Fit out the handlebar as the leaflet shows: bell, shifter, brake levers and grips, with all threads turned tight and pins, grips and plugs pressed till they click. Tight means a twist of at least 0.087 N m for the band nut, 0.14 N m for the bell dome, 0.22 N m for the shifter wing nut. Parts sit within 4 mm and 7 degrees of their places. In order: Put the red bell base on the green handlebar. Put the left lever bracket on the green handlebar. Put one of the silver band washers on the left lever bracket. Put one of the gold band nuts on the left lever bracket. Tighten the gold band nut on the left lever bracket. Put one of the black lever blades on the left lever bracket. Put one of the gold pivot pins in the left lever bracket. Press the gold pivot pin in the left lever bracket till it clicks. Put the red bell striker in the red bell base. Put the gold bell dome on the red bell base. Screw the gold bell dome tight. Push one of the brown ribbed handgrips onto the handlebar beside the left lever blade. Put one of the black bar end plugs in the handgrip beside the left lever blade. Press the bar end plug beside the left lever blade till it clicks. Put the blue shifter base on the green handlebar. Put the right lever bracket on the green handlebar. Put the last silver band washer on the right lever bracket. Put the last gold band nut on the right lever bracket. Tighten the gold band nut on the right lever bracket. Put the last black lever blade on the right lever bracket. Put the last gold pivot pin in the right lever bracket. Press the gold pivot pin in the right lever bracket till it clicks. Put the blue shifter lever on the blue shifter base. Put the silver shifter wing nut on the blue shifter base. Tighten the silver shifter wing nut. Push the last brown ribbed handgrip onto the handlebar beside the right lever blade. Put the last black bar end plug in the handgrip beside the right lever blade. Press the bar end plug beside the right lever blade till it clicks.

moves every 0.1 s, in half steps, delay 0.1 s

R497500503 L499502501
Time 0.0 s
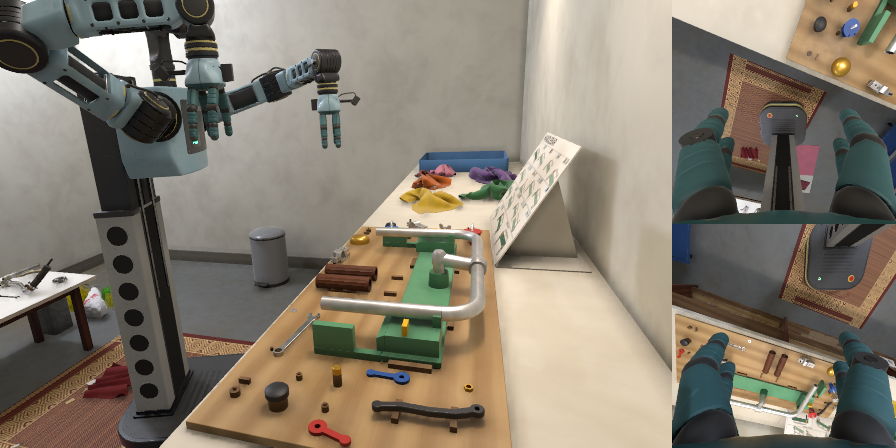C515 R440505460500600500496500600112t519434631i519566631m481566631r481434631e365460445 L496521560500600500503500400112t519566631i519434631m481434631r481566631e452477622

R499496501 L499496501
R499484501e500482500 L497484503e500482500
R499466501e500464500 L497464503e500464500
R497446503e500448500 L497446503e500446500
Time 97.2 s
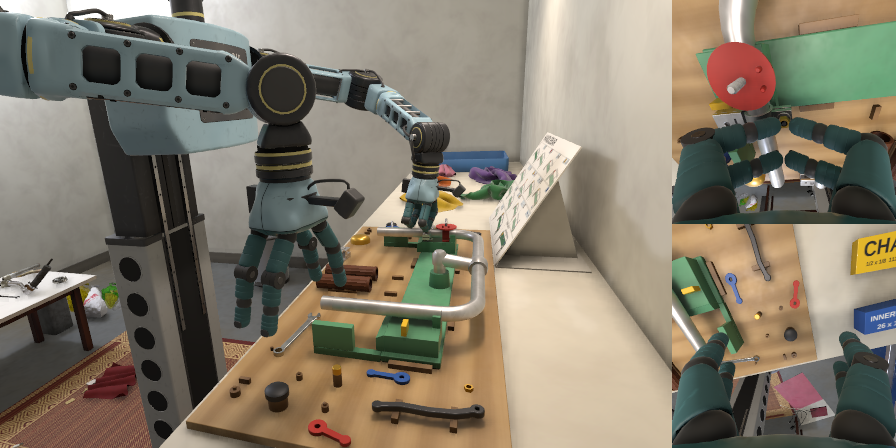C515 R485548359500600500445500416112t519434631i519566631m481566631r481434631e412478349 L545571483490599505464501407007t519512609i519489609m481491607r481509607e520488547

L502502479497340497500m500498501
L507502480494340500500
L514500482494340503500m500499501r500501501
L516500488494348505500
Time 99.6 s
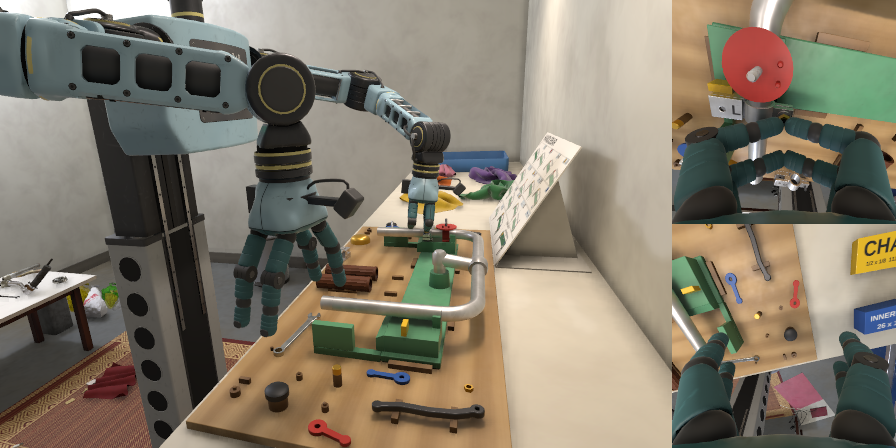C515 R485548359500600500445500416112t519434631i519566631m481566631r481434631e412478349 L545570483489599503472500404000t519508609i519492609m481495608r481506608e520488548

L509502516500610500500
L504502510501564501500
hold
hold
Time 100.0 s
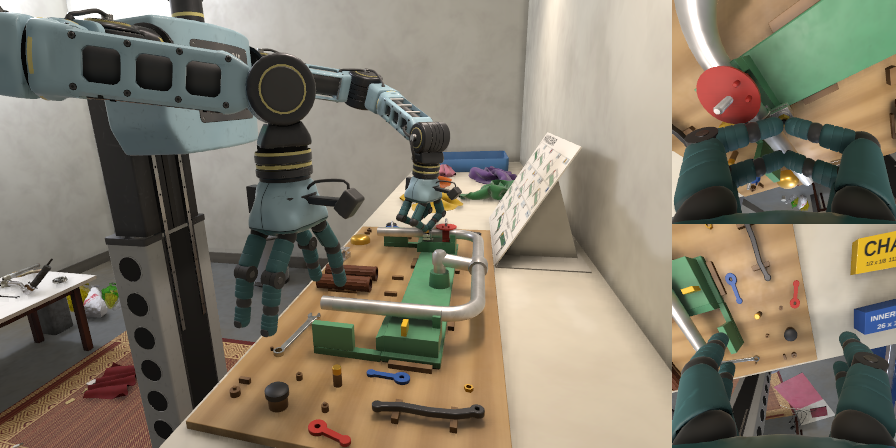C515 R485548359500600500445500416112t519434631i519566631m481566631r481434631e412478349 L546570485492599510424500435000t519508609i519492609m481495608r481506608e520487547

hold
hold
L499502501500498500500t500495497i500507496m500505497r500496497
L499502501500490500500t500498499i500502499m500502499r500498499
L494502500500460500500t500501500i500499500m500499500r500501500
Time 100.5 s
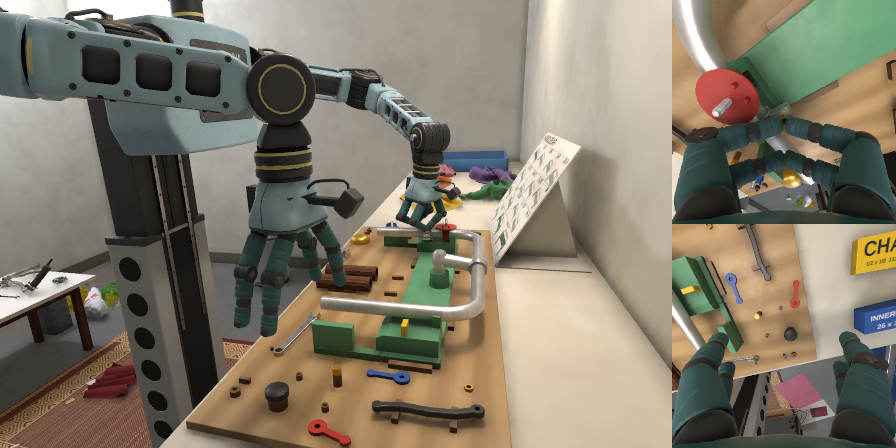C515 R485548359500600500445500416112t519434631i519566631m481566631r481434631e412478349 L546570485492599510423500437000t519508609i519492609m481495608r481506608e520487546

L492504494499424499500t500504500i500497500m500497500r500503500
L489504488499388496500i500496500
L489504483499364493500m500498499
L492502480499350493500i500499500m500498500r500502500e500502497
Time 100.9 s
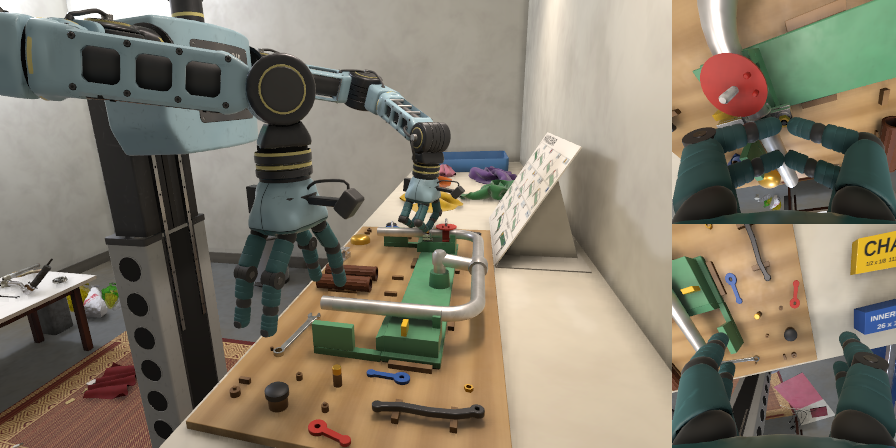C515 R485548359500600500445500416112t519434631i519566631m481566631r481434631e412478349 L545571484490599507447501415006t519511609i519489609m481492608r481508608e520488547

L497502479497344494500m500497501
L502502479497340497500r500502501
L507502480497340500500
L512500484496340504500
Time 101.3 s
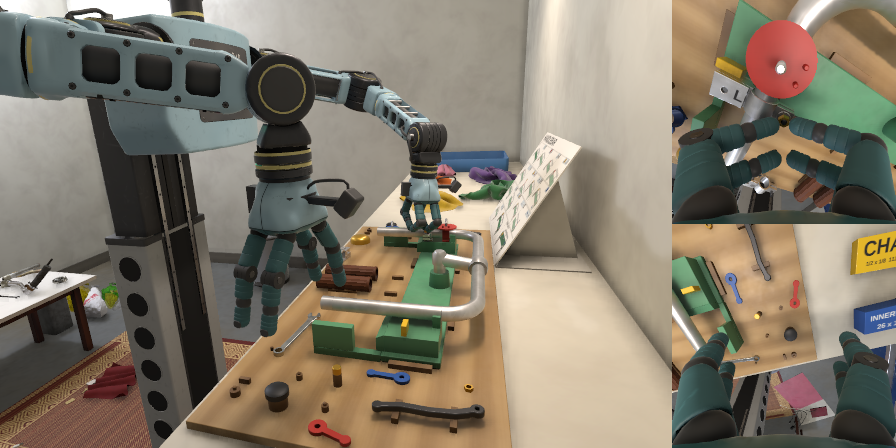C515 R485548359500600500445500416112t519434631i519566631m481566631r481434631e412478349 L545571480492600498527500404008t519512610i519488609m481490609r481510608e519489549

L516500485494348505500
L512500492494390505500
L507500496497436503500
hold
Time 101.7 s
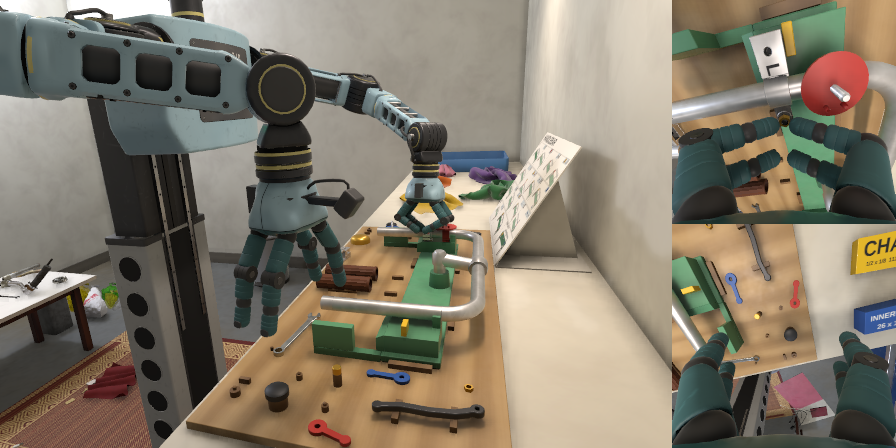C515 R485548359500600500445500416112t519434631i519566631m481566631r481434631e412478349 L547571477495599490589500454008t519512610i519488609m481489609r481511609e519490550

hold
L500502503
hold
Lt500495499i500505499m500505500r500495500
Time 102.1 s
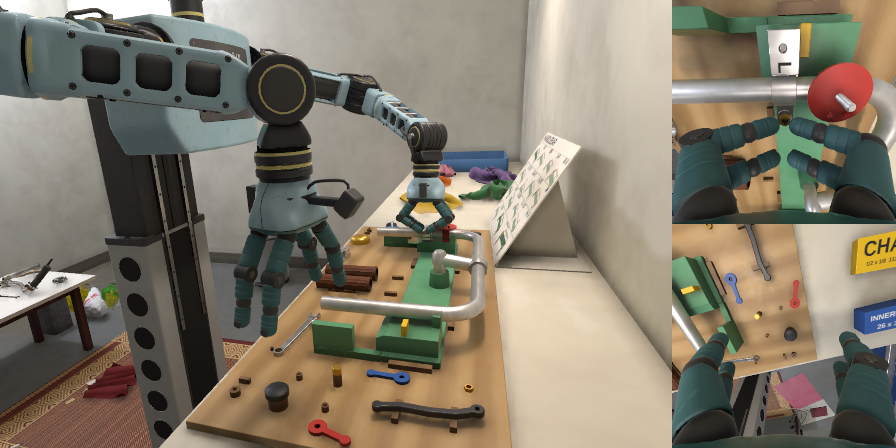C515 R485548359500600500445500416112t519434631i519566631m481566631r481434631e412478349 L547570477496599489593500464008t519512610i519488609m481489609r481511609e518490550

hold
L498502504500502500500t500495500i500505500m500505500r500495500
L498502504500506500500t500500501m500502500r500498500
L496502504499514501500t500498498i500503498m500502498r500498498
